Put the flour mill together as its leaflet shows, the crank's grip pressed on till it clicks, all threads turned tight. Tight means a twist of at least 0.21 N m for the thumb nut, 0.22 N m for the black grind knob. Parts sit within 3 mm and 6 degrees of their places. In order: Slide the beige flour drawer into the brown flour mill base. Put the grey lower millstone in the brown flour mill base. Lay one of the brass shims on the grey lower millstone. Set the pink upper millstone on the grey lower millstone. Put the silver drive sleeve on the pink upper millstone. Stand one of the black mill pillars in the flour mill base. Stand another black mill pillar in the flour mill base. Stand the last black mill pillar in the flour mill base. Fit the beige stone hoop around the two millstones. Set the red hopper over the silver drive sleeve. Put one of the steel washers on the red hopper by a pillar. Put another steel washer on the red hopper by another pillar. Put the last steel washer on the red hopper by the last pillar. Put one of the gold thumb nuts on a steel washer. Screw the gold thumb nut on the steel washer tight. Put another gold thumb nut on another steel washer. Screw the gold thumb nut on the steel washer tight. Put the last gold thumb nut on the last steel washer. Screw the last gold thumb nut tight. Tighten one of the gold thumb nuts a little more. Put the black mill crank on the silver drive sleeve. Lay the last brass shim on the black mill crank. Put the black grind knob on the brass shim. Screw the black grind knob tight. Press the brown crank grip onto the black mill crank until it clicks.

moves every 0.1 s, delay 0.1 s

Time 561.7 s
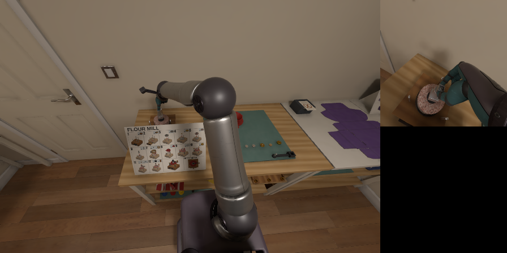C549 R451633403474597497484499599006t514530624i516557625m506545562r490543556l478542551e516547310

R503498499501508501500
R504498499501507500500
R504498500501503500500
R504498501500499500500t504521493
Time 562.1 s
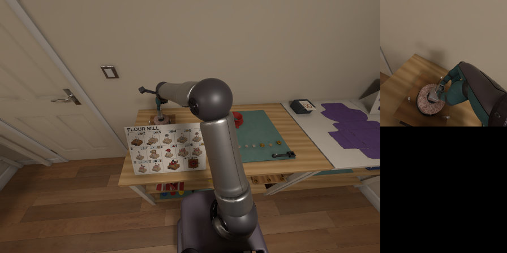C550 R445632403474596499490499600006t514530624i516558625m506545562r490543556l478542551e508545309

R504499502500495500500
R504499502500493500500
R503498503500493500500
hold
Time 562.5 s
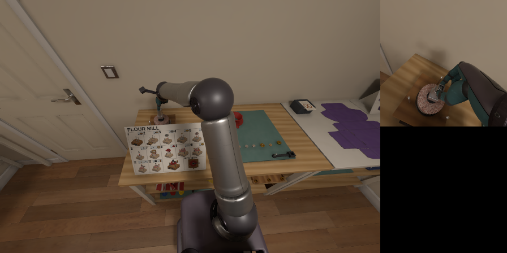C550 R446632403474597498487499599006t515530624i516558625m506545562r490543556l478542551e510545310

R502498503500500500500
R502498502500504500500
R502499501i502488496
R502500501501503500500
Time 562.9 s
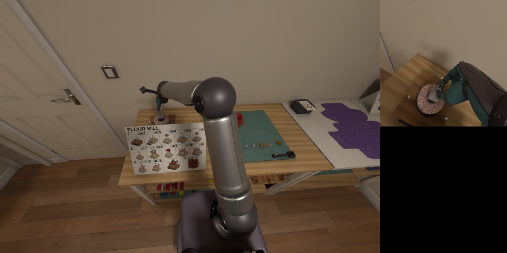C550 R446632404474597496484499599006t515530625i516557625m506545562r490543556l478542551e511546311

hold
hold
hold
hold
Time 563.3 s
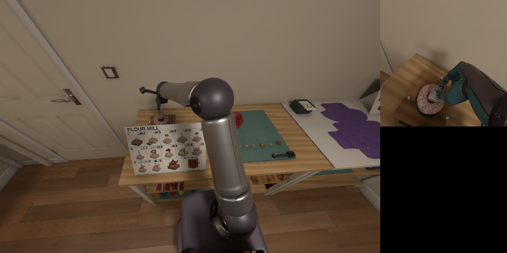C549 R452633403474597498487499599006t515530624i516557625m506545562r490543556l478542551e515547310

R503502501500501500500
R503504501
R503506501
R503507502
R501499500500500500500
R501498501
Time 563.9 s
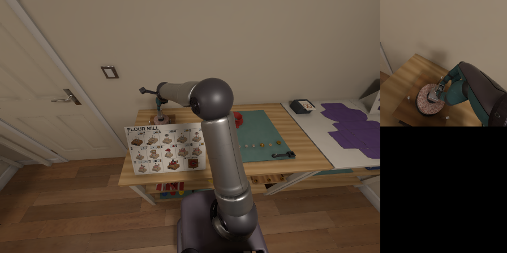C549 R452633404474596498488499599006t516530624i516557625m506545562r490543556l478542551e515547310

hold
hold
R502499501
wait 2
R502499503500498500500
R501500504500496500500
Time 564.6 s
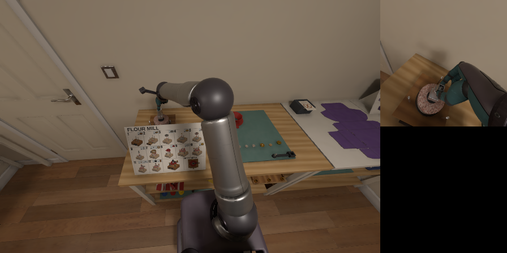C549 R452633403474597498487499599006t515530624i516558625m506545562r490543556l478542551e515547310

R501500503
R501500502500499500500
R502500501500504500500
R502500500500507500500
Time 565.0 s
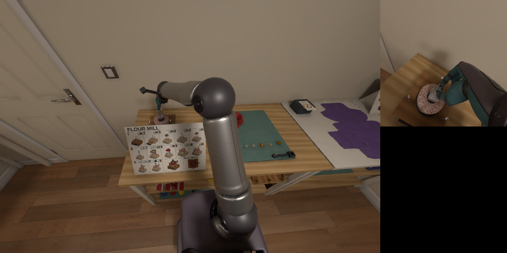C549 R451633404474597496484499599006t515530624i516557625m506545562r490543556l478542551e516547311

R503500500500508500500
R503500500500507500500
R504500500500503500500
R504500501501499500500
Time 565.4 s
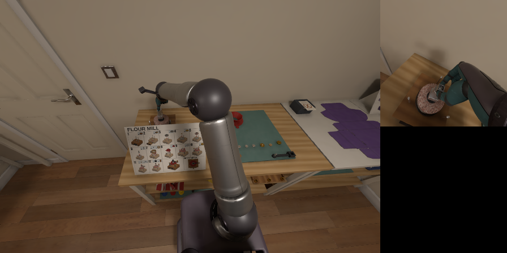C549 R452633403474597498491500600006t515530624i516557625m506545562r490543556l478542551e513547309

R504500502500495500500
R504500503500493500500
R504500504500493500500
R503500504
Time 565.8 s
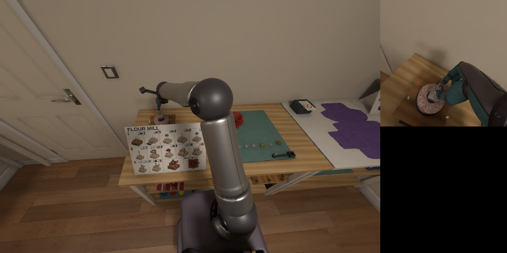C550 R446632404474597497487500599006t516530624i516557625m506545562r490543556l478542551e509546311

R502500504500500500500
R502500503500504500500
R502500502501505500500
R502501501i501490497
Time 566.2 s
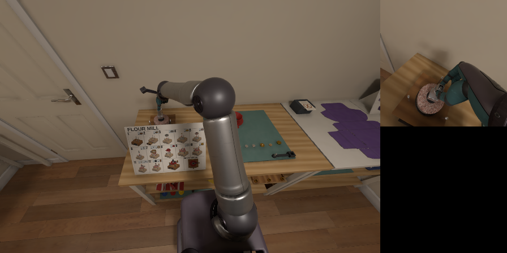C549 R452633404474597496485500599007t516529625i516557625m506545562r490543556l478542551e516547311

hold
hold
hold
hold
R503504502
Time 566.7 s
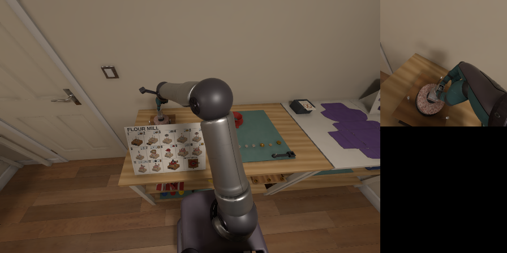C549 R452633404474597498488499599006t516529624i516557626m506545562r490543556l478542551e514547310

R503506502
R503508502
R503510502
R502512502499500500500
R502511502
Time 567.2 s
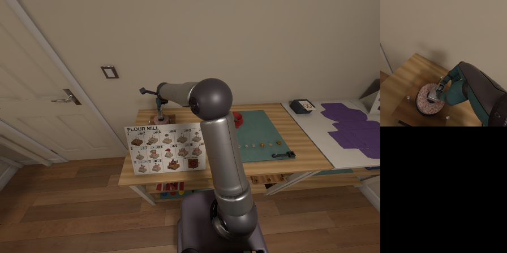C549 R452634404474597498488499599006t516530624i516557626m506545562r490543556l478542551e514547311

R502499501500500500500
Rt501520494i503484493
hold
hold
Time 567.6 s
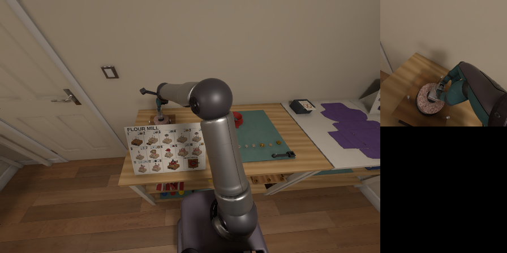C549 R452635404474597497488499599006t516530624i516557626m506545562r490543556l478542551e514547311

hold
hold
R501500503500498500500
R500501503500496500500
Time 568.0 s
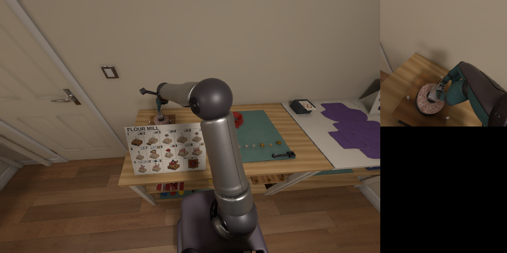C549 R452635403474597497488499599006t516529625i516556625m506545562r490543556l478542551e514547310

R499501502
R499501501500499500500i502486495
R500501500500503500500
R501501499500506500500
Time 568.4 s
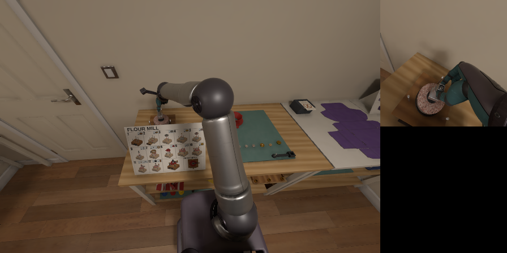C549 R451635404475597496485500599007t515529625i516556625m506545562r490543556l478542551e515548312

R502501499501508501500
R503501499501507501500
R504501499501503500500
R504501500500499500500
